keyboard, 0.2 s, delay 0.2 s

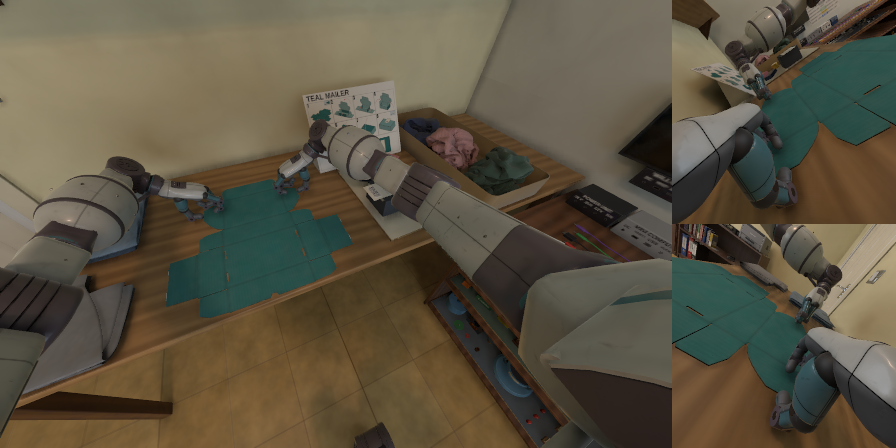R -175 590 677, -16 98 -7, -91 -17 -37, 21, tips 24 29 132, 25 87 135, 8 54 93. L -455 590 557, 16 99 5, -91 17 -38, 21, tips 24 -29 132, 25 -87 135, 8 -54 93. Base. Camera 592, 0 75 66, 100 0 0

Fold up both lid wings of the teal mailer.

R> r2 i2 l5 L> r2 k2 j5 x1
